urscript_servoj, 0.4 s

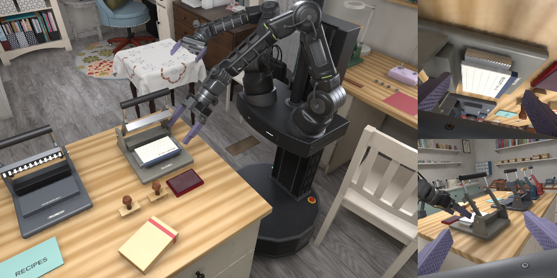R joints -19 -58 -74 127 21 63 64, 312 -398 203, 81 58 -7, 58 -80 14, 110. L joints -82 42 -49 116 -56 16 91, 554 -59 94, 73 -2 -68, 2 100 0, 110. Torso joints 526. Camera 946 707 798, -43 -62 -65, -82 57 0
servoj([-0.3330, -1.0107, -1.2922, 2.2189, 0.3743, 1.0985, 1.1120]) # right
rq_move(0) # right
servoj([-1.4370, 0.7297, -0.8532, 2.0265, -0.9855, 0.2869, 1.5873]) # left
rq_move(1) # left
set_torso([0.526])

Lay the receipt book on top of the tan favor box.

servoj([-0.3349, -1.0107, -1.2934, 2.2178, 0.3743, 1.0989, 1.1120]) # right
servoj([-1.4065, 0.7582, -0.8449, 2.0018, -0.9832, 0.2668, 1.5842]) # left
